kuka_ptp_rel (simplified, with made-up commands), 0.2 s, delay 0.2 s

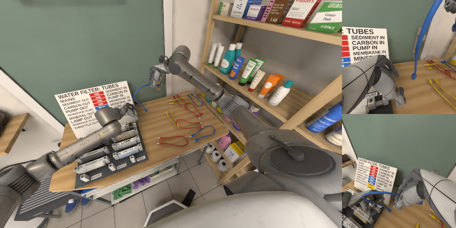R joints 49 43 -27 108 63 -74 54, 696 -122 1175, -10 52 -85, 98 20 0, 0, tips 19 44 123, 20 60 123, 7 48 68, -11 46 60. L joints 48 36 -64 101 23 -46 98, 690 -16 995, 4 -62 -78, -100 -3 -3, 20, tips 16 -25 122, 17 -76 123, 7 -47 80, -11 -44 71. Torso joints 831. Base. Head -21 46. Camera 132 -30 1531, 64 -25 -72, -36 -93 0

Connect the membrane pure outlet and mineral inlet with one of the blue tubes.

L: GRIP(19.6)
SET_base({forward -4.2, left -0.7, turn_left -0.76})
